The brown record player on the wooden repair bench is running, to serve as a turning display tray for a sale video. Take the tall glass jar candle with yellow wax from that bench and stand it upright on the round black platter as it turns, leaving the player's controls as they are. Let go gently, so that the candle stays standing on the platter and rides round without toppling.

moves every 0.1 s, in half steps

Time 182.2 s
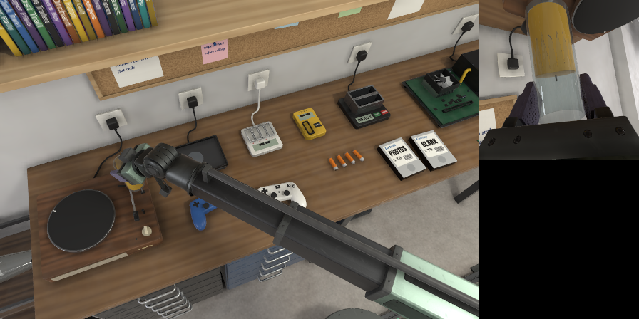C559 R422697362429564529463500407055e479665336

B500545500
B500538500
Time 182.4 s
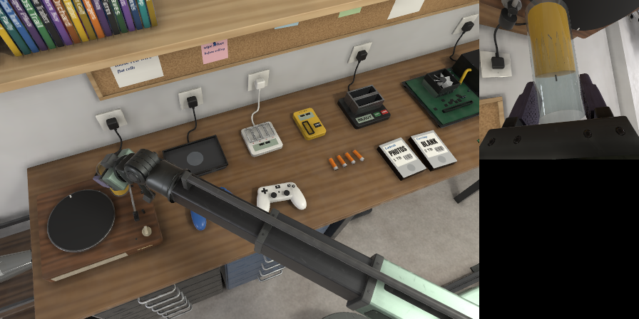C559 R412697358429564529463500407055e469665332

B500531500
B499523500
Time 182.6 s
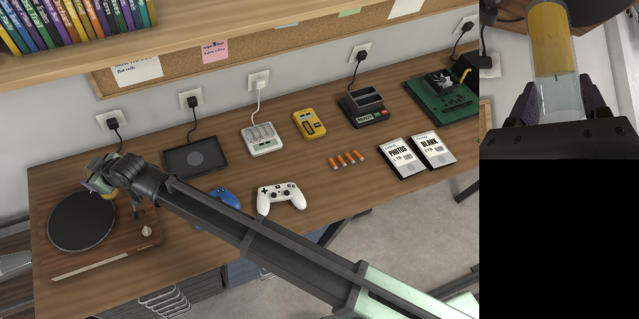C559 R405696356429564529463500407055e462665330

B499515500
B501507500
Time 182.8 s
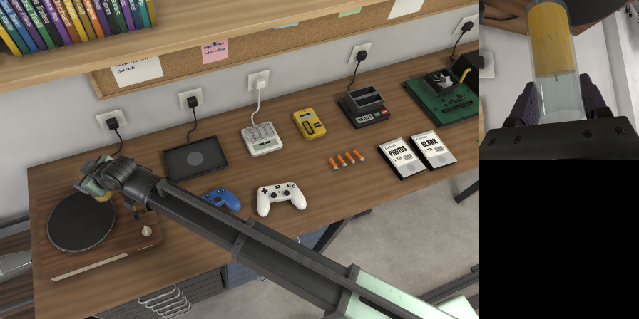C559 R402697354429564529463500407055e459665328

hold
hold
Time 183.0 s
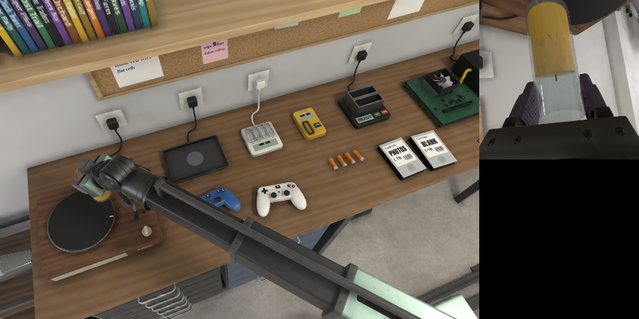C559 R401697355429564529463500407055e458665329

hold
hold
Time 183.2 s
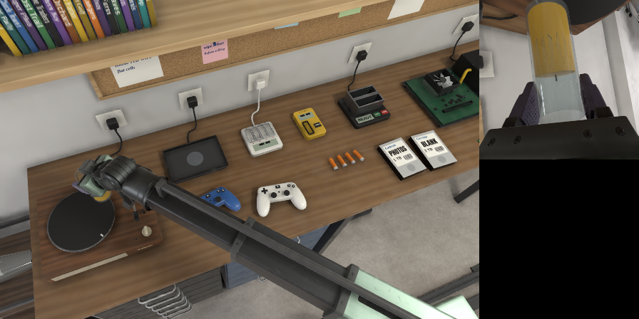C559 R402696354429564529463500407055e458665329

hold
hold
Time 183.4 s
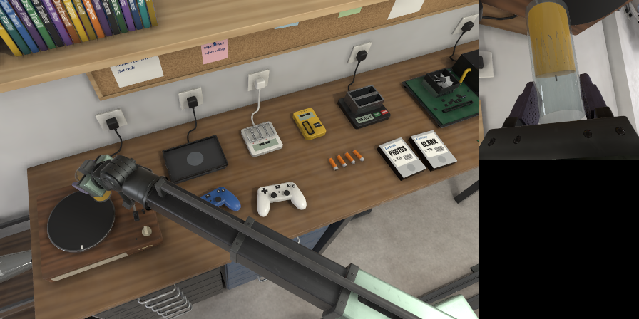C559 R402696354429564529463500407055e458665329

hold
hold
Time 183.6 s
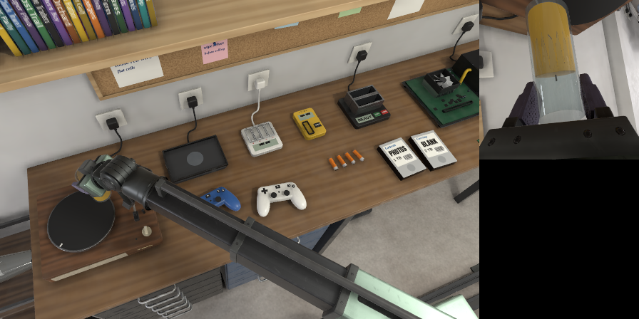C559 R401696354429564529463500407055e458665329

hold
hold
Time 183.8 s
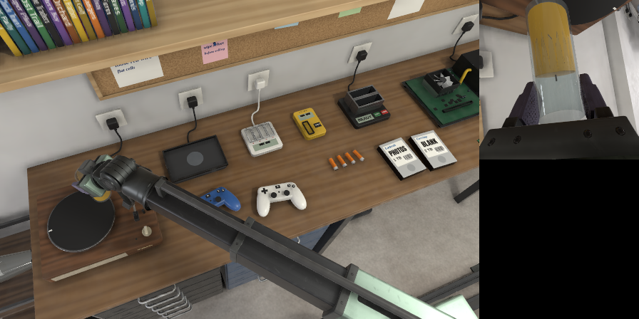C559 R401696354429564529463500407055e458665329

hold
R485498489
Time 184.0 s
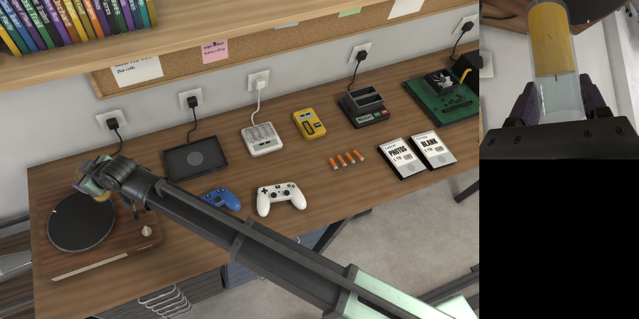C559 R401696354429564529463500407055e458665329

R467498477
R450500466500502500500
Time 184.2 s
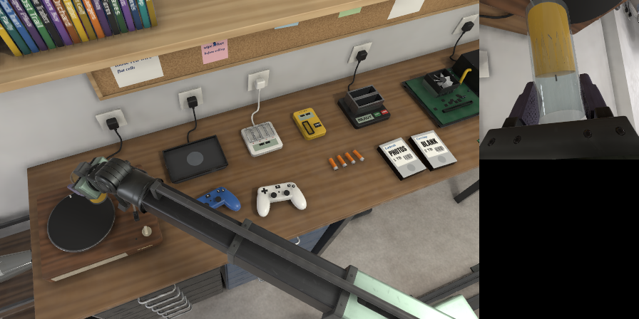C559 R398696352429564529463500407055e455665326

R441498459
R443498460500502500500
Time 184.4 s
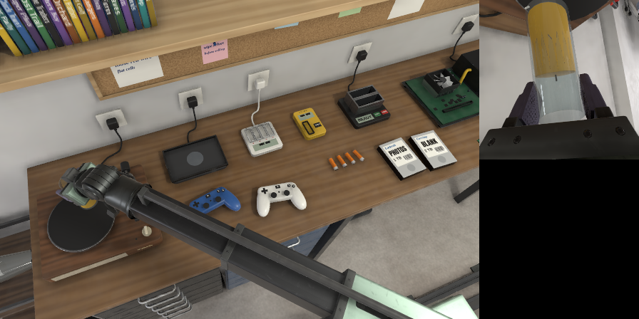C559 R391696347429564529462500408055e448665322

R454498467
R468498476
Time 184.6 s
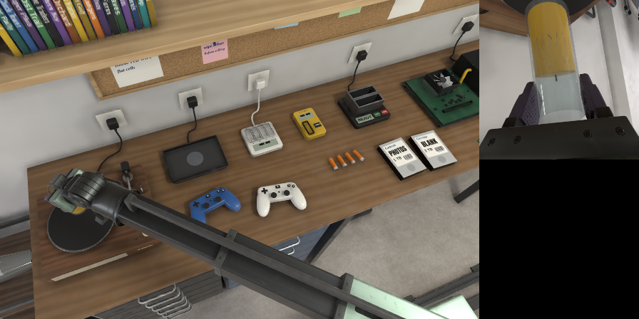C559 R386696344429564530461500408055e443665319

R479498485
R490498493
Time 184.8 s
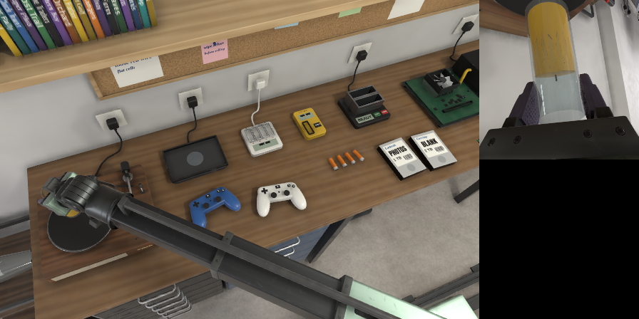C559 R383696342429564530461500408055e441665318

R497500497
hold
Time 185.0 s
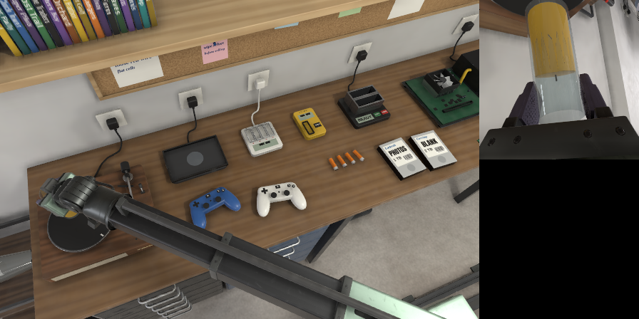C559 R383696342429564530461500408055e440665317

hold
hold
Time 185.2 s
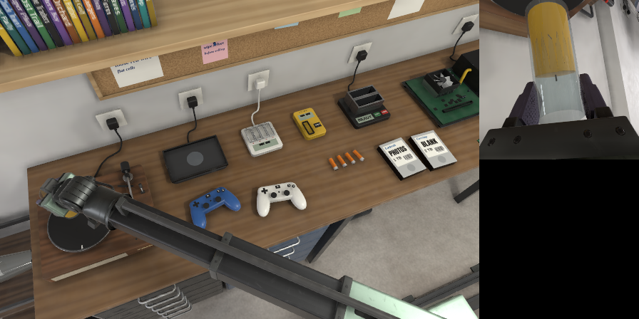C559 R383696342429564530461500408055e440665317

hold
hold
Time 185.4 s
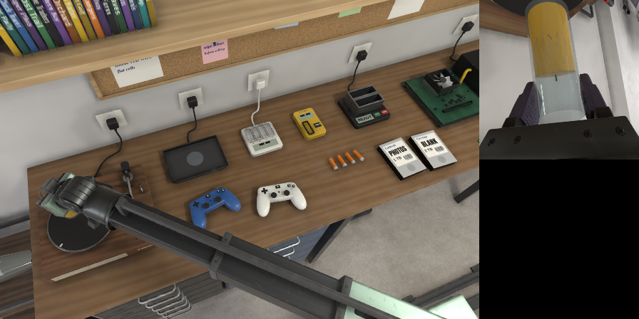C559 R383696342429564530461500408055e440665317

hold
hold
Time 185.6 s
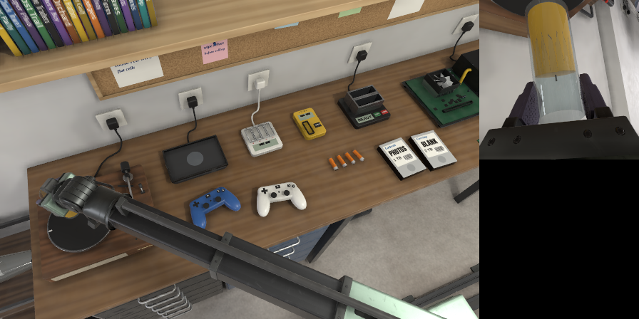C559 R383696342429564530461500408055e440665317

hold
hold
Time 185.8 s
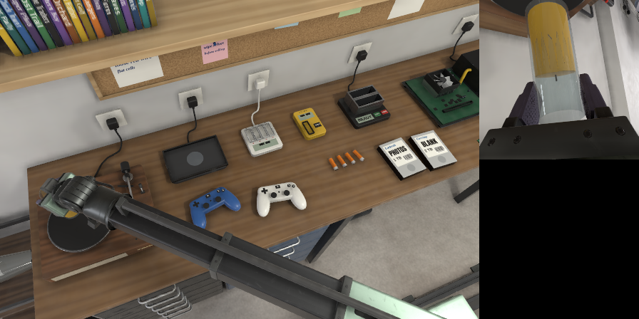C559 R383696342429564530461500408055e440665317

hold
hold
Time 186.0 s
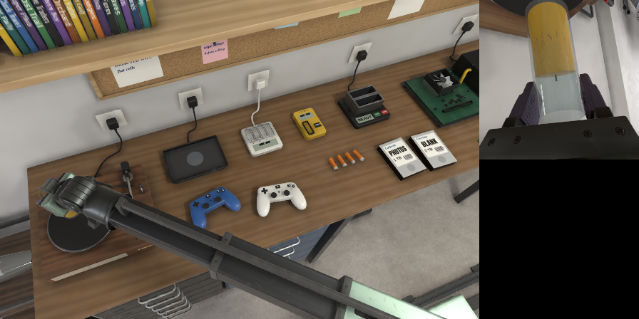C559 R383696342429564530461500408055e440665317

hold
R501502498
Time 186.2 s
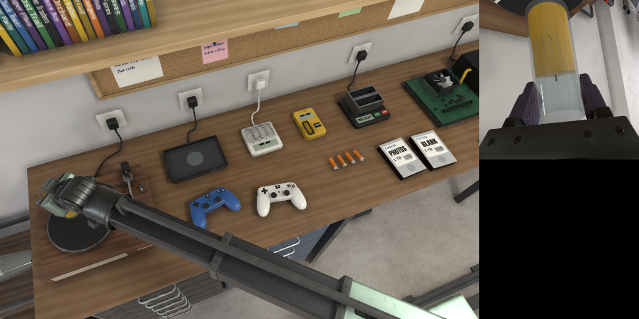C559 R383696342429564530461500408055e440665317

R500516500e501518498
R500534500e500534500
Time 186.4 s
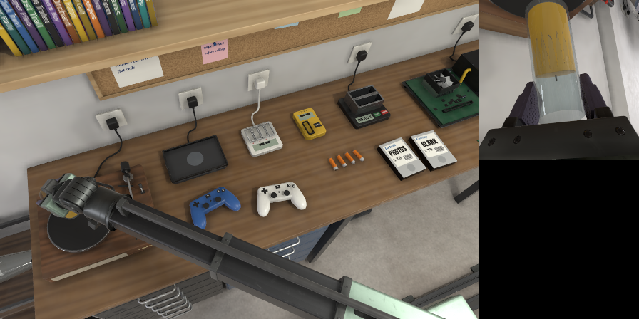C559 R383697341429564530461500408055e440667317

R500548500e498542499
R502552501e498544499
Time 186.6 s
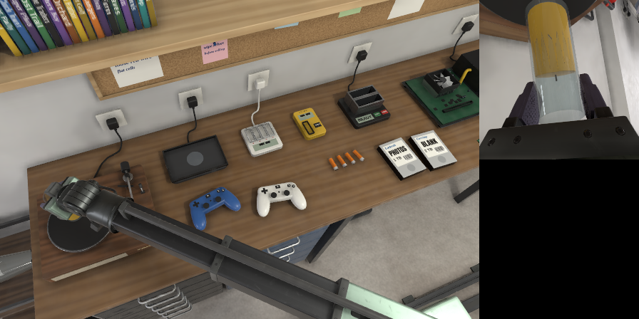C559 R382702342429564530461500408055e440672317

R502552501e498542501
R500546500e498542499
